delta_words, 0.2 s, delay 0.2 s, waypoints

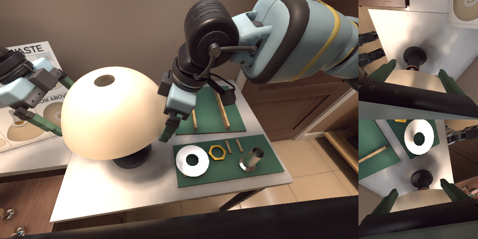R -27 290 237, -34 94 3, -11 -1 -99, 110. L -278 293 255, 34 94 -1, 3 0 100, 110. Base. Head -6 52. Camera 482, 0 78 62, 100 0 0

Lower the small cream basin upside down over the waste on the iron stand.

R left 20 down 22 near 7 tipaway 1 tipleft 2 close 1 L right 4 down 24 near 9 tipright 2 B500500500 E499499
